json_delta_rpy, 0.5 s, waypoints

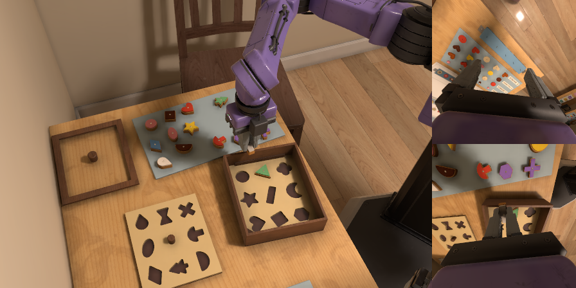R 384 -447 896, 0 -1 -100, -86 51 0, 14. L 581 4 1028, 0 0 -100, 0 100 0, 94. Base. Camera 921 -141 1694, -49 -36 -80, -59 80 0

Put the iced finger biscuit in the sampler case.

{"right": {"position": {"x": 37.6, "y": 91.7, "z": -17.3}, "rotation": {"roll": 0.5, "pitch": -0.4, "yaw": -33.7}, "grip": 0.10}, "left": {"position": {"x": 0.3, "y": 0.0, "z": -0.3}}, "base": {"forward": 0.2, "left": 0.0, "turn_left": 0.0}}
